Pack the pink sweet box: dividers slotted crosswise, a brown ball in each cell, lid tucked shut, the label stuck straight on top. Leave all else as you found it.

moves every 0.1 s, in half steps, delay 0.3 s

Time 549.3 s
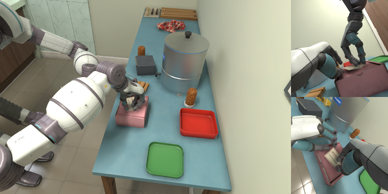C543 R489667414489599494587513548013t521541653i529575655m506575654e403630316 L490665436572559465438578504016t521461653i530424655m506424655e388682560

Ri501502500 L505502488t500500501e509498494
L505502488
L505502488
L505500488
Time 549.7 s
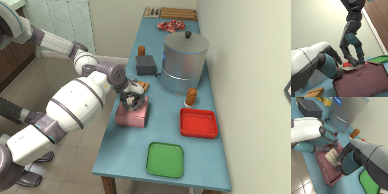C543 R489667414489599494587513548013t521541653i530575655m506575654e403630316 L490665434572559465438578504016t521460653i530424655m506424655e389682558

L505500488
L505500488
Ri499501501 L503498489
hold
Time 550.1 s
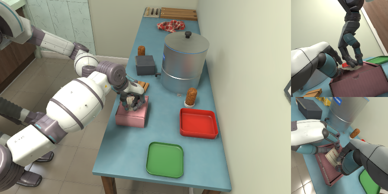C543 R489667414489599494587513548014t521541653i530575654m506575654e403630316 L491665432572559465438578504016t521460654i530424655m506424655e390683556

hold
L502502500
hold
L501502498500502500500
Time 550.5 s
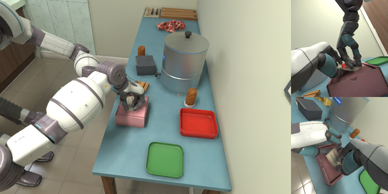C543 R489667414489599494587513548013t521541653i530575654m506575654e403630316 L491665431572559465438578504016t521460654i530424655m506424655e391683554

Ri500502501 L500502498500510500500
L495502497500518500500
L493504498500526500500e498466542
L493504496500530500500
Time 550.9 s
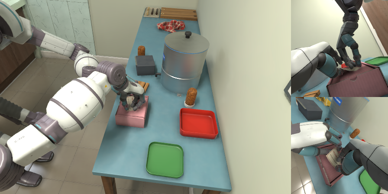C543 R489667414489599494587513548013t521541653i530575654m506575654e403630316 L491665430572559464438578505016t521460654i530424655m506424655e391683554

L495502497500526500500
L497502497500520500500
L500504498500512500500
hold
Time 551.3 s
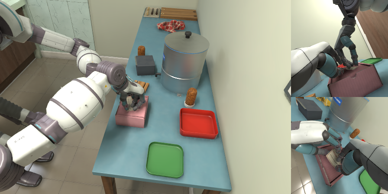C543 R489667414489599494587513548013t521541653i530574655m506575654e403631316 L489665429564559450440578517016t521460654i530424655m506424655e391676563

hold
Lt500501500
R499514496
R499506494
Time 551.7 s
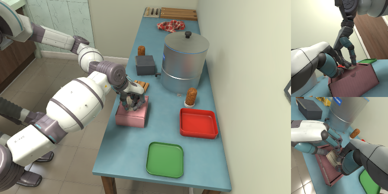C543 R489667414489599494587513548013t521541653i530574655m506575654e403631316 L489665429561559447442579520016t521460653i530424655m506424655e390674565

R499496494e501488498
R500488494e501484498 Lt500501500
R501482496
R500486498i500499499
Lt500502500
hold
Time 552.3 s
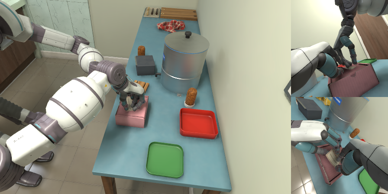C543 R489665413488599493587514548014t521541653i530576655m506575654e403628315 L489665429561559447441578520015t521460653i530424655m506424655e390674565

hold
R507502480 Lt500497500i500504500m500504500
R513504462 Lt500496500i500505500m500505500
R514506459 L498504500i500505500m500505500
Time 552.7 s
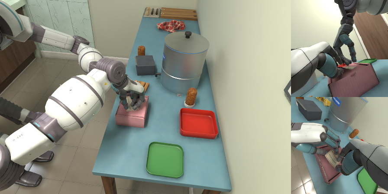C543 R488664413488599493586514548014t521541653i530575654m506575654e403628315 L489665429561559447441578520016t521460653i530424655m506424655e390674565

R512510468 Lt500496500i500506500m500505500
R508514483 L498504500t500497500i500505500m500505500
R503514495 L496504501t500497501i500506500m500506500
R500510500 Lt500496500
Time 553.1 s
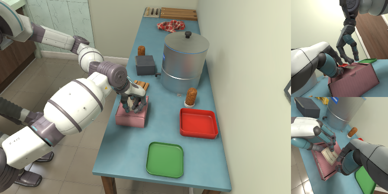C543 R490664407488599493586514548014t521541653i530575654m506575654e401628313 L489666429561559447441578520008t522457653i530429655m506428655e390674565

L498502500t500496500m500501500
Lt500496499i500504499m500502499
L500504500t501488496i499509497m500504498
Lt502480492i499515494m500508496
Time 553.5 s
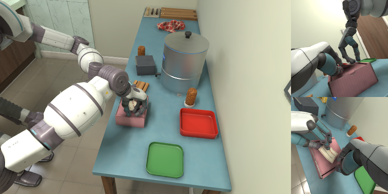C543 R492667405488599493586514548013t522541653i530575654m506574654e400629312 L488666429561559447441579520000t522453654i530434655m506434655e390675565

Lt502477491i499516493m501508496
Ri500499500m500501501 Lt502477491i499517493m501509496
hold
hold
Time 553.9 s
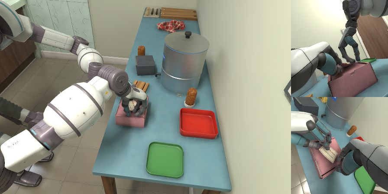C543 R491667405488599493586514548013t522541653i530575654m506575654e400629312 L488666429561559447442579520000t522451653i530436655m505435654e389675565

R500480500500502502500 L502492500500502500500
R499460502500506500500 L502486500502506500500
R498464509501518496500i500501500e504480499 L504488501505516497500m500506497
R493486514501528496500e504488501 L508492500507524494500t503486495i500513495m500502499
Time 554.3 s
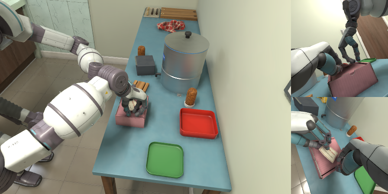C543 R491666405488599493586514548013t522541653i530574654m506575654e400629312 L488666429561559447442579520000t521450653i529436655m506436654e389675565

R494496516501534496500e505496505 L512496499507530494500t503485495
R496498516500536494500e506500509 L515498500509532494500t503483494i500515494m501503499
R496500516500536494500m500499499e506502509 L515498500509532494500t504480492i500516493m501504498
R492502517500536494500e509502512 L512496499509532494500t504479492i500517493
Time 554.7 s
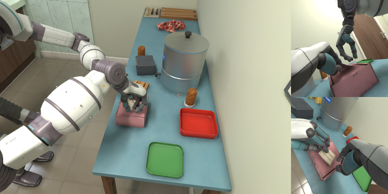C543 R491661407489599495592512538014t521541653i530575654m506575655e401626312 L489664428557559443446579529000t521449652i529436655m506438653e392669569

R492502517500536494500 L512496497509532494500i500517492
R494500516500536494500 L513496501507530494500
R494502516499534494500 L511498501505524497500
R496500516499532494500 L506498500505516497500
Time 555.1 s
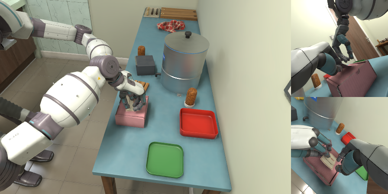C543 R490661410493600499599507512013t522541653i530575654m506575654e403627314 L491664428546560435459579544000t521449653i529436655m506438654e397656573

R497500511499526496500 L502498500504510499500
R496500507500518498500 L500500500500504500500
hold
R499500502
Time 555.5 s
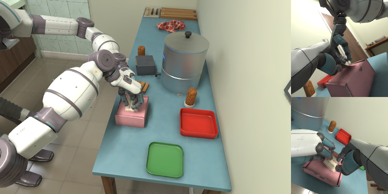C543 R489660414498600501599502484013t522541653i530575654m506574654e406628320 L493663427537562430471579555000t521449652i530436655m506438654e403644573

hold
R500500500500500500500
hold
hold
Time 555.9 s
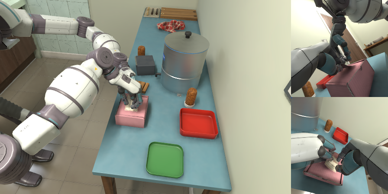C543 R488661414498600501598502478013t522541653i530575654m506574654e407628321 L493663428536562430471579555000t521449652i530436655m506438654e403644573

hold
L500498500
hold
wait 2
R500510506 L500508500496500501500
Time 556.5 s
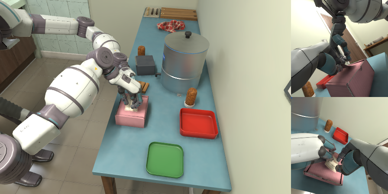C543 R488661414498600501598502478013t522541653i530575654m506574654e407628321 L493663427536562430471579555000t521449652i530436655m506438654e403644573

R499520511e503504505 L499514502492500502500
R497524513 L501518504492500502500
R499520513 L501516504492500500500
R500516508 L500510502494500500500
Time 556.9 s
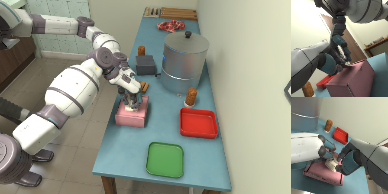C543 R488662415498600501598502478013t522541653i530575654m506574654e407629322 L493664427535561429471579553000t521449652i530436655m506438654e402648573

R500516502
R500514500
R500516500 Lt504481492i499518492
hold
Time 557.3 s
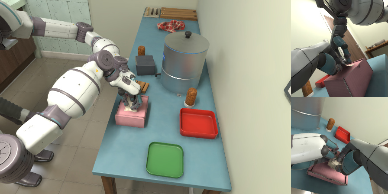C543 R488666417498600501598502478013t522541653i530575654m506574654e408631323 L493666428535557426471582549000t521448652i530436655m506437654e400654572

R499514502i501501501
hold
Ri501502501
Ri500503501
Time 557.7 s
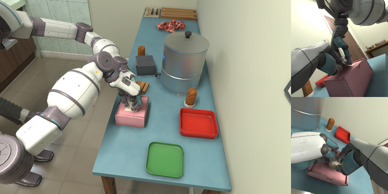C543 R488666417499600501598501478012t522541653i529573654m506574654e407631322 L493666428535557426471582549000t522448652i533437655m506437654e400654572

R500514502500498508500
R502514501502498514500i500503502 Lt503486494i495513494m500504498
R502514501502500516500i501504502 Lt501495498i498504498m500501499
R502516501503500514500 L501498498t500501500i501500500m500499500
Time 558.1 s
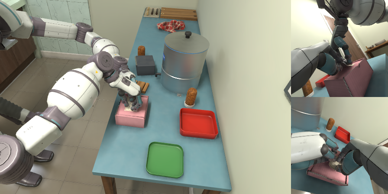C543 R488666417499600501598501478012t522541653i530573654m506574654e408631323 L493666428535557426471582549000t522448652i534438654m506438654e400654572

L503496497i501499500
R499516502500498506500 L503494497i501499500m500499500
Ri501506501 L504494499t501498499i501499500m500499500
L504494501t501498499i501497500m500497500
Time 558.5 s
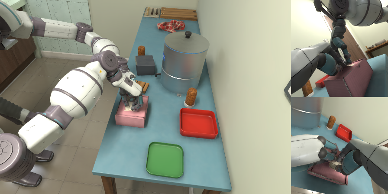C543 R489666417492600503597509478012t522541653i530573654m506574654e408631324 L493666428535557426471582549000t522450652i533437654m506437654e400654572

Lt501502499i500490500m500491500
Ri500506502 L503496505t500504499i498489500m500489500
L502498510t499504499i497492500m500491500
L502498516i497498500m500497500
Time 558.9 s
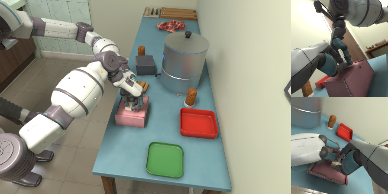C543 R489666417490599503597510479012t522541653i530573654m506574654e409631324 L493665427535557426471582549002t522456654i535435654m506434654e401653571

R500512500i500507502 L503500518t499501499i497500500
L505502521m500502500
L506504523
L504502522t499499500
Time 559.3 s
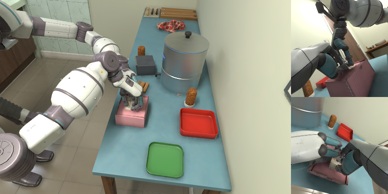C543 R488667418490599503597511479012t522541653i530574654m506574654e409631324 L493665429535557426471582549016t522461653i532425654m506424654e400652572

L503502520t500498501
Ri500507502 L504502517t500497501
L503502512
Ri500508502
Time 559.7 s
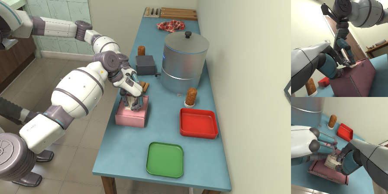C543 R488667418490599503597511479013t522541653i530574654m506574654e409631324 L494665433535557426471582549016t521461652i530426654m506426654e398651575

hold
hold
hold
hold
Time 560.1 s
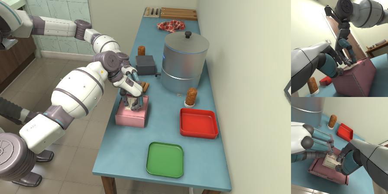C543 R488667418490599503597511479013t522541653i530574654m506574654e409631324 L494664436535557426471582549013t522459653i530426654m506426654e397651576

L504504499
Ri500509502
hold
L502502500
hold
L503502503
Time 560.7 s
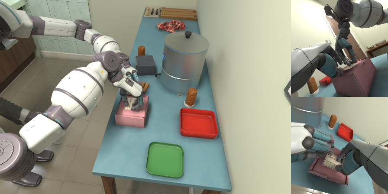C543 R488667418490599503597511479013t522541653i530574654m506574654e409631324 L494665436535557426471582549013t522458653i530426654m506426654e398651576

L501500520
L500496541t500502500i500498500m500498500
R500510498498502500500i500509503 L495486553505496503500t500505500i500495500m500494500
R500510498498502499500 L489476554509492504500t500509500i500491500m500491500
R501510504 L485468545512490505500t500511500i500489500m500489500
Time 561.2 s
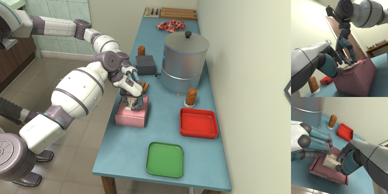C543 R488667418490599503597511479013t522541653i530574654m506574654e409631324 L494665438535557426471582549013t522458653i530426654m506426654e397650577

R502510510 L482468535512488507500t500512500i500489500m500489500
R504510516i500509502e507498511 L483466531514488507500t500512500i500489500m500489500
R504512517e507498511 L483468531514490507500t500511500i500489500m500489500
R502512516e507500513 L483470529512490505500t500509500i500491500m500491500
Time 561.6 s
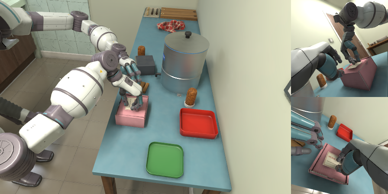C543 R488666418491600503597509478013t522541653i529575655m506574654e409631324 L492659449538563432465578552032t521468653i530415654m506416654e392640585

R502512516i501505501 L484474527512490505500
R502512516 L488474526512492505500
R502512516i501503500 L488474528512492505500
R504512522i501502500 L486476526510492506500
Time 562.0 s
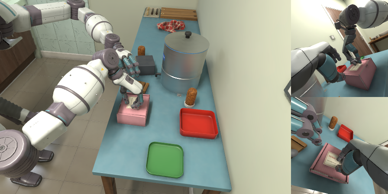C543 R489666421491600502597509478015t522541653i529578656m506574654e410630327 L488653456541570441458571556058t521481653i530403654m506403654e389622592

R504512530 L488476524509492504500e482438511
R504512532i501501500 L494486516507494502500e487466507
R504508530i501501500
R504498522i501501500
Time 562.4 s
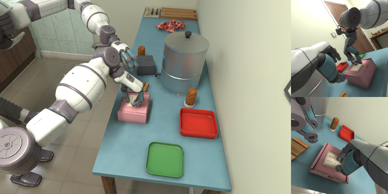C543 R489666426491600502597509478014t522541653i530578655m506574654e413631331 L485646462542576450451565558060t521482653i530402654m506402654e384602596

R501482510500498500500t500497500i501504500m500504500
R492464492501494496500t500494500i500507500m500507500e494480483
R481456474501488489500t500490500i499507499m500510500e481478457
R467458453502482483500t500489501i499508500m500511501e458488426
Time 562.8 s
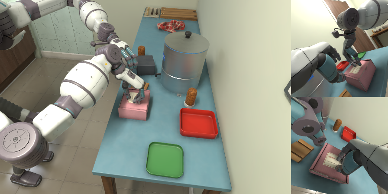C543 R490665430491600502597509479016t521541653i531579655m506575654e415630334 L485646463542577452450564558060t521482653i530402654m506402654e384601596

R458468441503476479500t500488500i499509500m500511500e442496410 L500502498
R457468435502472477500t500491500i500508500m500509500
R454470433502470477500
R454468433502472477500t500497500
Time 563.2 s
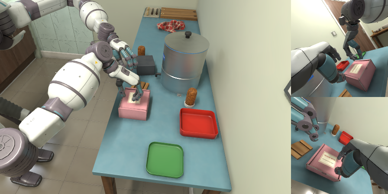C543 R485657423500600502599500488035t521530653i530587655m506586654e410628326 L484646463542577451450564558060t521482653i530402654m506402654e384601596

R457468435502472477500
R457470435503472479500e396492407
R456470433505472478500e389484415
R457472435505474478500e385484420
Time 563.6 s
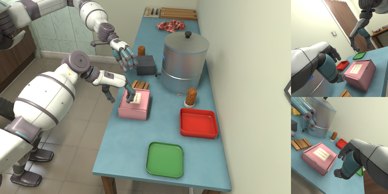C543 R476651410518598505598482509049t521523653i530593654m506593654e394627305 L484646463542577451450564558060t521482653i530402654m506402654e384601596

R462474440503476479500
R472478454502480483500
R482488470502486491500
R492496485
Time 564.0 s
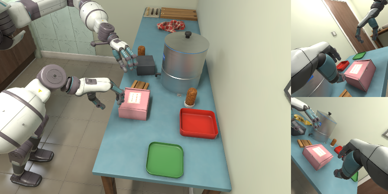C543 R468644396532594512590466528050t521523653i530593654m506593654e371625287 L484646463542577451450564558060t521482653i530402654m506402654e384601596

R499500496502498500500
hold
hold
hold
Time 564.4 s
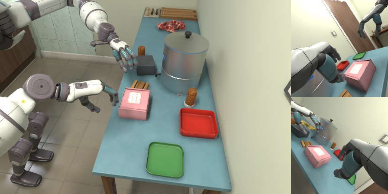C543 R464641391537592515585460535050t521523653i530593654m506593654e357623280 L484646463542577452450564558060t521482653i530402654m506402654e384601596

hold
L498500500
L498498500
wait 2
R503500503500502500500t500501500 L501500504
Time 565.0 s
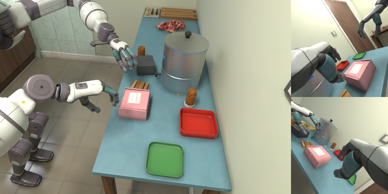C543 R464641391537591516585460535050t521523653i530593654m506593654e357623279 L484646463542577452450564558060t521482653i530402654m506402654e384601596

R514506523498506507500t500505500i500497500m500497500 L503500520
R528514546495510514500t500508500i500493500m500493500 L504500540
R544522574495514520500t500511500i500490500m500490500e616510567 L506502548
R553526588494518526500t500511500i500489500m500489500e633506586 L507502544
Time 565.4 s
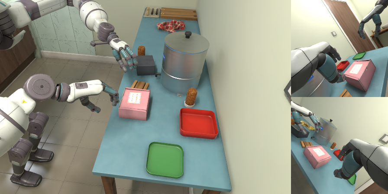C543 R465642392536592515586461533048t521524653i530593654m506593654e360624281 L484646464542577452450564559060t521482653i530402654m506402654e383600597

R555526595493518529500t500511500i500489500m500489500e637502601 L504502526
R557528595492520527500t500501500i500499500m500499500e630500611
R557528593492520527500t501508498i500495499m500497499e616494615
R555528593494520526500t500501500i500498500m500498500e605492620
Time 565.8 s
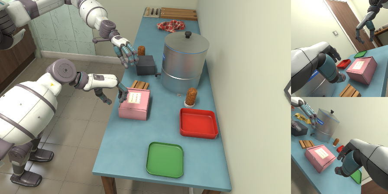C543 R474647407523597509594476525026t521535653i530582654m506582654e379625292 L485646473542577451450564558060t521482653i530402654m506402654e379599599

R555528593494520526500t500503500i500496500m500496500e593494621
R554530589494518524500t499498501i500500501m500500501e581494622
R544538574494514518500t500508498i500495499m500498499e558500599
R529546550497510511500t500501500i500499500m500499500
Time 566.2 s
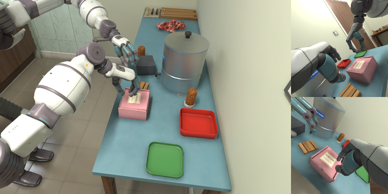C543 R485653426503600503599497512016t522541653i530577654m506578654e404625316 L485646473542577452450564558060t521482653i530402654m506402654e378598599

R515548527t500503499i500497499
R507540513t501507498i500495498m500497499 L500496498
R501534506t500497500i500501500m500501500
R500524502t500502500i500499500m500499500
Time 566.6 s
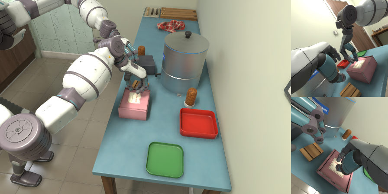C543 R493661440490599500599510502011t522544652i530574654m506576654e417625337 L485646473542577452450564558060t521482653i530402654m506402654e378598599

R500514500500500500500t500504499i500497500m500499500
R500506498t501509498i500495499m500497499
R498496492t499495502i500503502m500500501
R496486484t499492502i500506502
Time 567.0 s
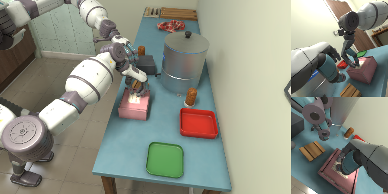C543 R493667441491600500600509502008t522545652i530572653m506575654e418629339 L485646473542577452450564558060t521482653i530402654m506402654e378598599

R494486477e490488478
R493498473i500502500m500501500
R495512479
R498520492
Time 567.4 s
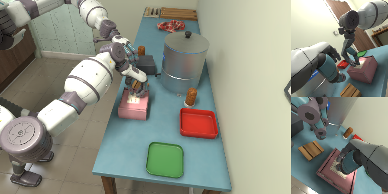C543 R492665438491600500600509502011t521543653i530575655m506574655e416628337 L485646473542577452450564558060t521482653i530402654m506402654e378598599

hold
R500506500
R498488499
R494468493500498498500t500497500i500504501m500502500
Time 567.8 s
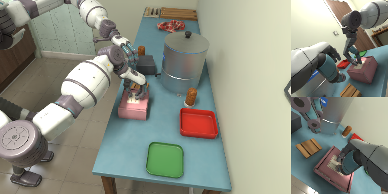C543 R492667435491600500600509502012t521542653i530573654m506575654e415629334 L485646473542577452450564558060t521482653i530402654m506402654e378598599

R479454474501494489500t500494500i500507500m500506500
R463452452503488481500t500491500i500509500m500509500e457488422
R450454434506484474500t500489500i500510500m500511500e437492398
R444454426507482469500t500488500i500511500m500511500e420496390
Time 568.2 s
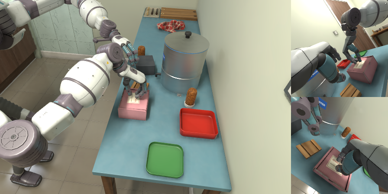C543 R490661433494600500600506504017t521539653i530577655m506577654e414627331 L486646473542577451450564558060t521482653i530402654m506402654e378598599

R441456424506482467500t500488500i500511500m500511500e408500389
R442456426506482467500t500488500i500511500m500511500e401498395
R442458426507482469500i500508500
R447460429505482472500
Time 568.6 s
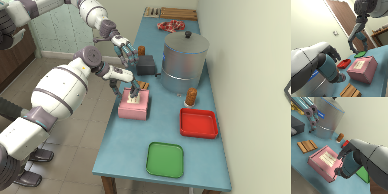C543 R480651418516599505597483516044t521526653i530590655m506590654e397626308 L485646473542577451450564558060t521482653i530402654m506402654e378598599

R458470442505486478500
R472478462504490484500
R487492481
R497498495500498498500
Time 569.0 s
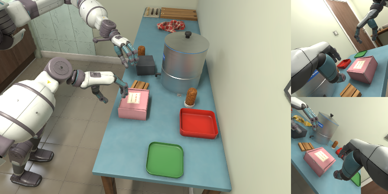C543 R470643406534593510590464526059t521518653i530598655m506598654e380626293 L485646473542577451450564558060t521482653i530402654m506402654e378598600

R502502500500500500500
hold
hold
hold
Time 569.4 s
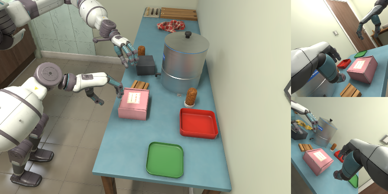C543 R468641402539591513587459529060t521518653i530598655m506598654e371626287 L485646473542577452450564558060t521482653i530402654m506402654e378598600

hold
hold
hold
hold
